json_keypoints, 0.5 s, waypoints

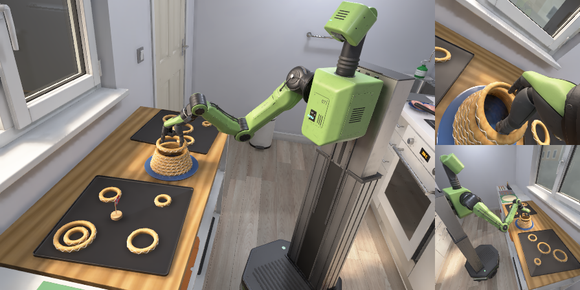R 540 -367 125, 2 -1 -100, 67 -74 2, 49, tips 14 5 125, 15 94 127, 6 44 74, -10 40 66. Base. Camera 875 707 758, -40 -77 -49, -90 42 7
{"arm": {"points": [537.6, -365.7, 244.7, 516.8, -341.3, 124.1, 563.1, -392.1, 125.4], "thumb": [13.9, 5.0, 124.7], "index": [14.9, 93.8, 127.0], "middle": [6.4, 43.6, 74.4], "ring": [-10.1, 40.4, 66.2]}, "base": [0.0, 0.0, 0.000]}

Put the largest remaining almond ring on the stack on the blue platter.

{"arm": {"points": [539.3, -363.4, 223.9, 512.2, -333.8, 103.1, 571.0, -395.0, 104.8], "thumb": [14.1, -5.5, 123.7], "index": [14.9, 103.0, 124.4], "middle": [6.6, 43.7, 73.8], "ring": [-10.4, 40.6, 65.8]}}
